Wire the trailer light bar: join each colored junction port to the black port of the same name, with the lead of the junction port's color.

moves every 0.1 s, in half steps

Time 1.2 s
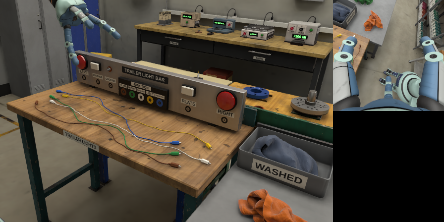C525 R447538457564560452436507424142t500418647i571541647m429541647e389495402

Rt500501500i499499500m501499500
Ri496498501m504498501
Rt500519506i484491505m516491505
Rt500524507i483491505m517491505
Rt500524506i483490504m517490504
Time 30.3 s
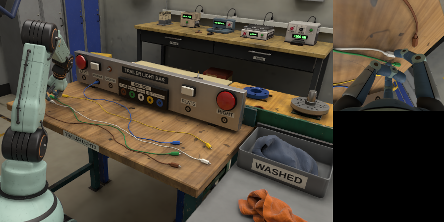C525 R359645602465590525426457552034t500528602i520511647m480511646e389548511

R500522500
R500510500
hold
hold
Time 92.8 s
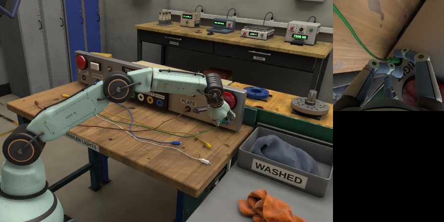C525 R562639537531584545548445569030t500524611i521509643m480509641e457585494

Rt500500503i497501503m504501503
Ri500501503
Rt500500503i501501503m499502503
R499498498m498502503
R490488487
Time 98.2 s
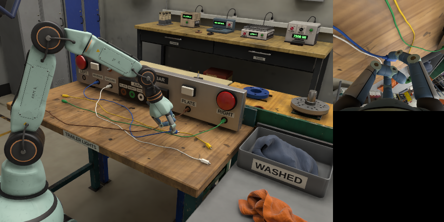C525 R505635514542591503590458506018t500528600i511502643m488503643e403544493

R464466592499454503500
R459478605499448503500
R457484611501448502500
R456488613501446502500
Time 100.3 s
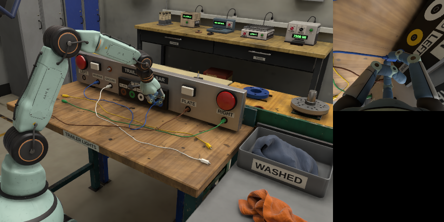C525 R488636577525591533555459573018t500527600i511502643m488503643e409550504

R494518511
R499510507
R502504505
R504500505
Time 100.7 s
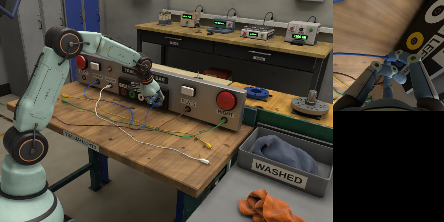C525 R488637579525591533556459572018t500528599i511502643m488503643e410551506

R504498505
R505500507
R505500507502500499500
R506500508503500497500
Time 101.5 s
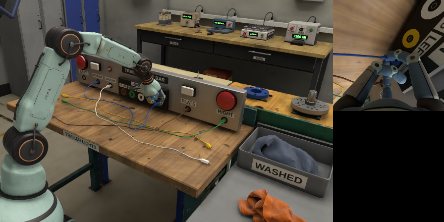C525 R490637581528589536555454570018t500528600i511499641m488500642e411551506

R504500505
hold
hold
Rt500500501i507504499m493504499
hold
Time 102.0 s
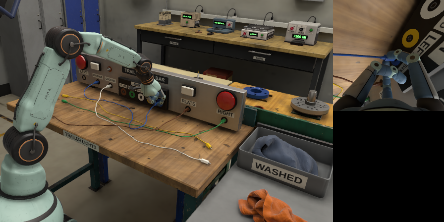C525 R490637581528589537554453570019t500528600i511498641m488500641e411551506

Rt500501502
Rt500501502i509507502m492506501
Ri505508505m496506504
Rt500499498i500506504m501505503
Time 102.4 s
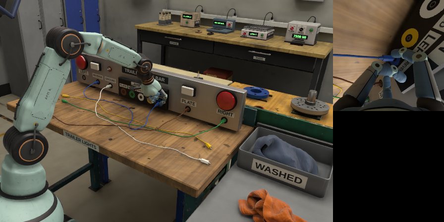C525 R490637582528588537554453570032t500529602i520506642m479506641e411551506

Rm504502503
Ri498502502m503502502
Rm501501503
Ri499501502m500501502
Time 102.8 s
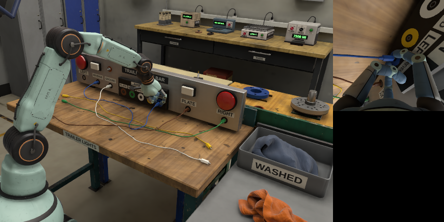C525 R490637582528588537554453570031t500527599i519510646m481510646e411551506

Rt500500501
Rt500501501
R499500498t500500499
R495504489500498500500t500500499
R490508478500496500500t500499500
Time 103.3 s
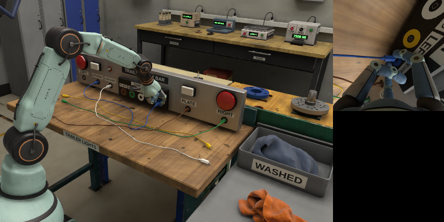C525 R490638580528588538553453570030t500528599i518510647m482510646e410551506

R486510473499494498500t500500501
R487508475499492498500t500501502
R494506485t500501502
Rt500501501
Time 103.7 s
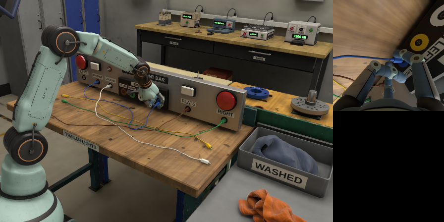C525 R488639576527588539550453573031t500528602i518510647m482510646e408549503

R500500500t500500501
Rt500500499
Ri498499500m502500500
Ri496498499m504498499
Rt500500501
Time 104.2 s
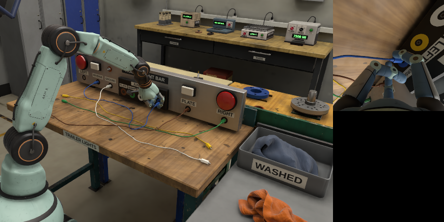C525 R488639576527588538550453573028t500528601i516509647m484509646e408549503

Rt500500502i496498499m503498499
Ri496498498m503498498
Rm503498498
Rt500500499i497498498m503498498
Rt500500499i497498498m503498498
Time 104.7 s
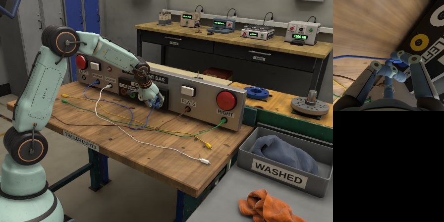C525 R488639576527588538550453573021t500529602i511506644m488507644e408549503

Ri497498498m503498498
Ri497498498m503498498
Rt500499501i497498498m503498498
Ri497498498m503498498
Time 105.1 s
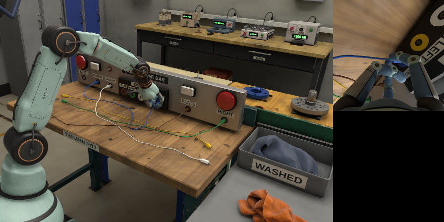C525 R488639576527588538550453573017t500528602i509505642m490505642e408549503

Ri497498498m503498498
Ri497498498m503498498
R499498503
R499498507t500500499i497499498m503499498
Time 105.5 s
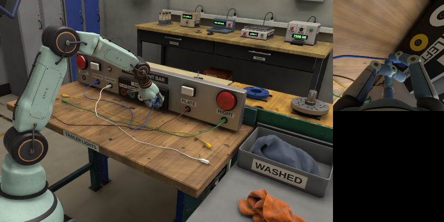C525 R488639577527588538550453573015t500527603i508504642m491504641e408549503

R503498512i496499498
R506498515t500500499i496499498m504499498
R509500516t500500499i496501498m504500498
R513500519t500499500i497502499m504501498
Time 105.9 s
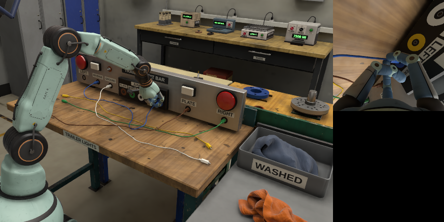C525 R488639579527589538550454573014t500527601i507498639m491498639e409550505

R513500520m502502499
R514500522i498505501
R514502522m502506502
R514502522t500500499i499508503
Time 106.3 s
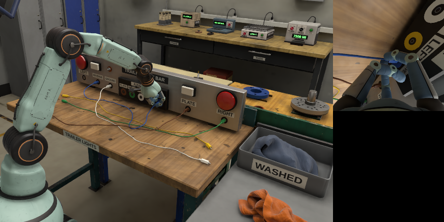C525 R490639581527589538550454573017t500526602i507492637m491493636e411551506

R513502519i499506502m503507502
hold
hold
hold
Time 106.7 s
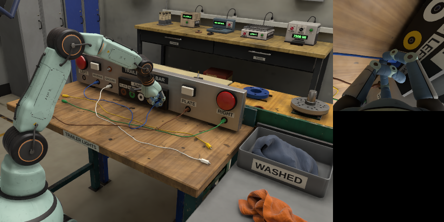C525 R490638582527589538550454573019t500527601i508490636m491490635e412552507

R501504502t500502501
R494504492t500501498
R495504493
R500502500t500500498i498504501m503505501
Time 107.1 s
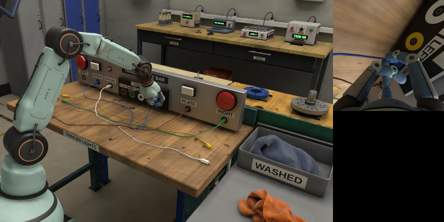C525 R489639580527588538550453573015t500528599i508496638m491497638e410551506

Ri497503500
Rt500500501m504503500
Ri509505504m491505504
Rt500500501i507504499m493504499
Rt500500502
Ri506504499m493504499
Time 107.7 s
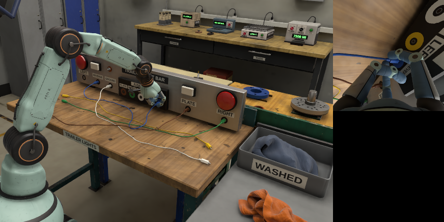C525 R489639580527588538550453573021t500528600i513499639m486499639e411551506

Ri508505501m491505501
Rt500500499i509509506m491508506
Rt500500498i503507505m499506505
Ri498505503m504504503
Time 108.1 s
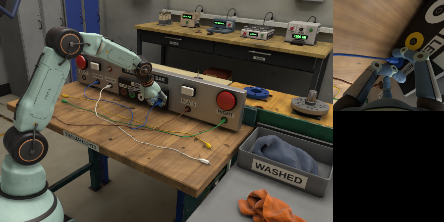C525 R490639580527588538550453573034t500528600i522507642m477507642e411551506

Ri497503503m504503503
Ri499502503m501502503
Rt500500501i500502503m499502503
hold
Rt500500502i500501501m500501501
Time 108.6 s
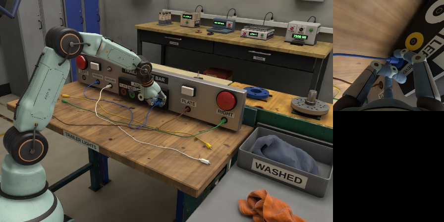C525 R490639580527588538550453573033t500528600i520511646m480511646e411551506

R498496496
R492484486t500501502
R487470471500504500500
R496466445500516500500
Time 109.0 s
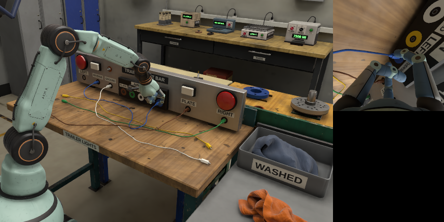C525 R488634576528588538552453571034t500529603i520511647m480511646e408549503

R512470423501528502500
R533482405499542503500
R548494391496552502500
R556500388496558502500
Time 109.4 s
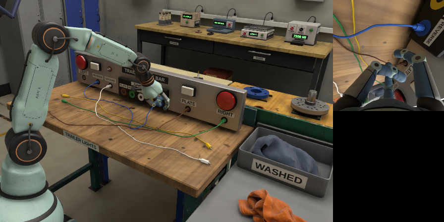C525 R496631554538589527573454550034t500529603i520511647m480511646e403545497

R559500387498560501500
R559502387498560501500
R559502387497558503500
R559500387497560503500
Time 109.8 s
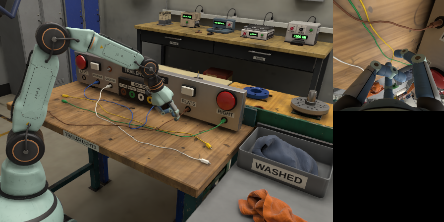C525 R509631529543590508589456514034t500529603i520511647m480511646e405545495

R561500386498560501500
R560502388498558501500
R561502386498560501500
R562506388498556501500
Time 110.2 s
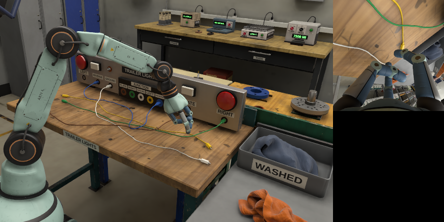C525 R520631507542590491588457480034t500529603i520511647m480511646e413548494

R560512388498550501500
R551518403498540501500
R542522422498530501500
R532520442500520500500
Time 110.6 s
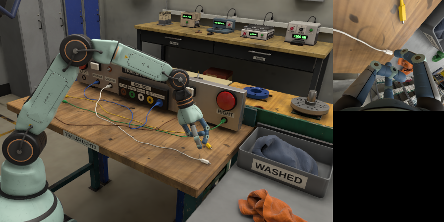C525 R531635486536591479578458454034t500529603i520511647m480511646e425554492

R522514460499512498500
R509506481
hold
hold
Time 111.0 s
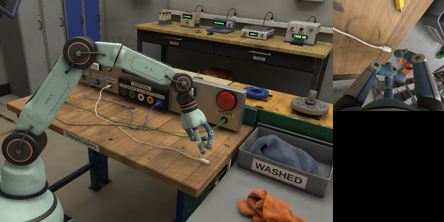C525 R534637480536591477575458450034t500529603i520511647m480511646e429555491

hold
hold
hold
R500516500
R497532499
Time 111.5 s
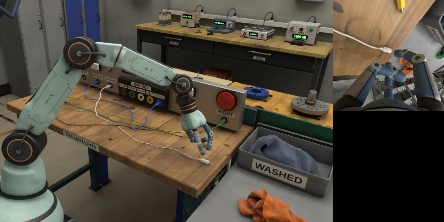C525 R534639480536590477575457450034t500529603i520511647m480511646e429555491

R497544499
R497544499
R498534501
R498522501
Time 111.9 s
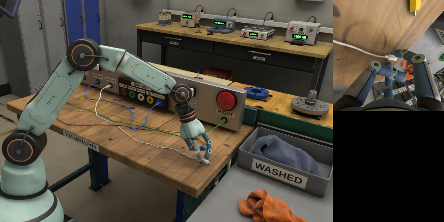C525 R533646480536590477575457450034t500529603i520511647m480511646e431557491

hold
hold
R500500500
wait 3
Ri492495500m509495499
Ri486492493m514492493
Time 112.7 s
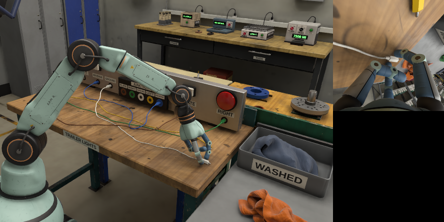C525 R533648480536590477575457450032t500529603i519511647m481511646e431557491

Ri486492493m514492493
Ri486492492m514492492
Ri486494491m514494491
Ri484496491m515496491
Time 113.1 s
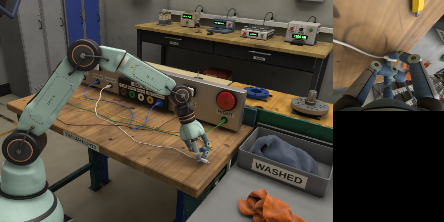C525 R533648480536590477575457450019t500529603i512503643m489502643e431557491

Ri485499492m515498492
Rt500499498m515499492
Rt500499497
hold
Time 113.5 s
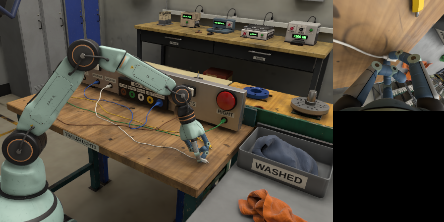C525 R533648480536590477575457450018t500528600i512502643m489502642e431557491

hold
hold
R500480500
R497460503
R488442516500494500500
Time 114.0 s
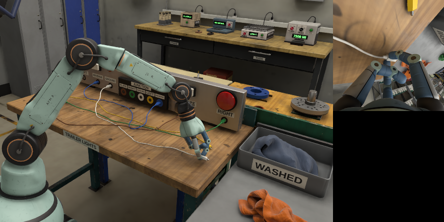C525 R533645480536590477575457450018t500528600i512502643m489502642e430556491

R476436535501486502500
R455450566501472502500
R435472592500462500500
R425486603500458500500
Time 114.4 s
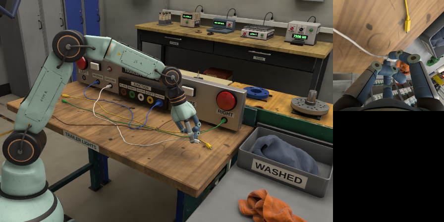C525 R524633494539591484584458466018t500528600i512502643m489502642e417550493

R423492604501456502500
R425494603502456504500
R426494605502456504500
R425494607501456502500
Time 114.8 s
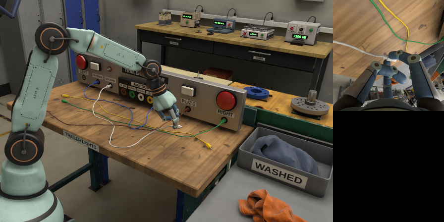C525 R507631517542591497591458495018t500528600i512502643m489502642e404545494

R426494605501456502500
R426492605501456502500
R426492605502456504500
R424494605502456504500
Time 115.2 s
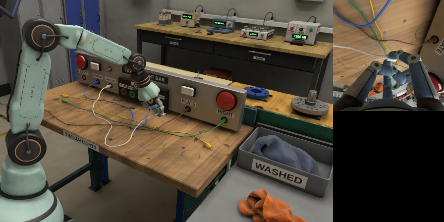C525 R490630540540591510588459525018t500528600i512502643m489502642e396542492

R425494607501456502500
R427494606501456502500
R428494606501456502500
R429494608501456502500
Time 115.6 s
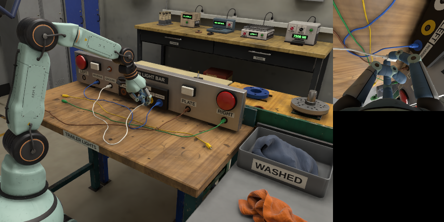C525 R474628563534592522575460552018t500528600i512502643m489502642e394542493

R435494605500458504500
R457496595500460504500
R483498582501466502500
R505500561503476501500
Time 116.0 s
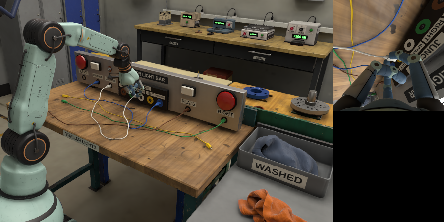C525 R464627584525592530558461572018t500528600i512502643m489502642e398545499

R512500538503486501500
R511500519500492500500
hold
R500500500502500499500
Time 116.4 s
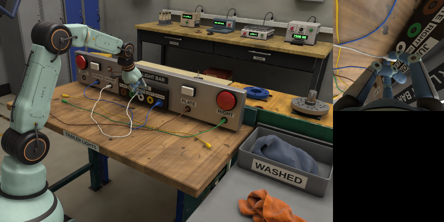C525 R466627589522592531553462576018t500528600i512502643m489502642e401547503

hold
R500500500
hold
hold
hold
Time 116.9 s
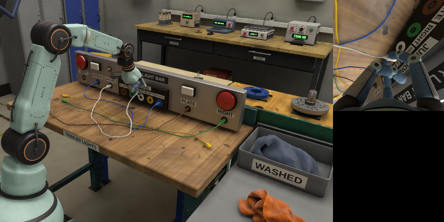C525 R466627589523592532553461575018t500528600i512502643m489502642e401547503

R497512508
R494526516499502503500
R489536520
R490540522498502501500
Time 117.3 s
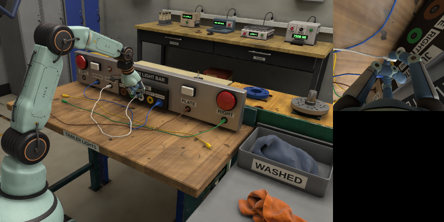C525 R465632592522592531554462575018t500528600i512502643m489502642e402548506

R492530517
R494520511
R499508507500502500500
R502502505
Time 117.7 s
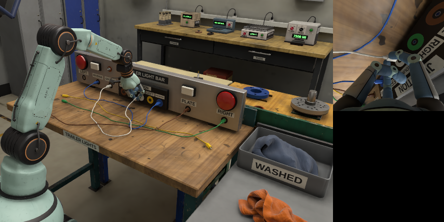C525 R463637595522593530555462575018t500528600i512502643m489502642e404550509

R504500505
R504500505
R505500507
R505500507
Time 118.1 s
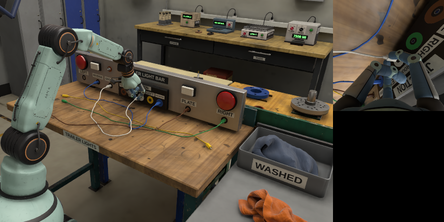C525 R464637596522593530555462575018t500528600i512502643m489502642e404550510

R506500508505500498500
R506500508508500494500
R506500508508500494500
R506500508507500495500
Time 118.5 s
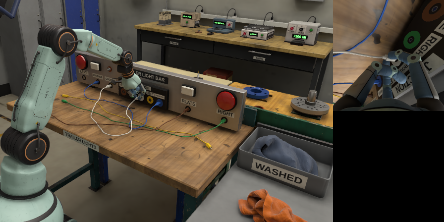C525 R465637598525590535554457573018t500528600i511500642m488500641e404550509

R505500507505500496500
hold
hold
Rt500500501i504503499m496503499
Rt500500502i507504499m493504499
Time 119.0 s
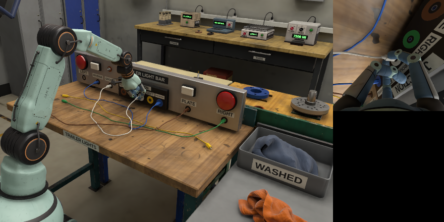C525 R466637598526590536553456572019t500528600i512500641m488499641e404550509

hold
Ri506505499m494505499
Rt500500498i505507503m495507503
Ri501505504m500506504
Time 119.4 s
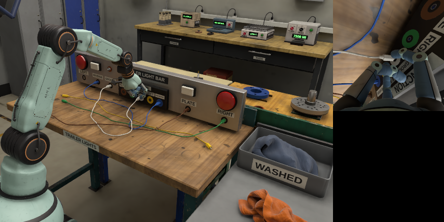C525 R466637599526589536553455572028t500528602i518504640m482504640e404550509

Ri497503503m503503503
Ri497501503m503501503
Ri499502503m501501503
Rt500500501m499502503
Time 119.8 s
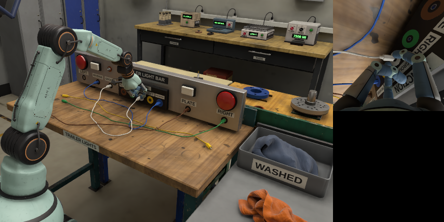C525 R466637598526589536553455572030t500528599i518510646m482509646e404550509

hold
Rt500500502
R499500498t500500499
R495504489502498499500t500500499
R491510480t500500501
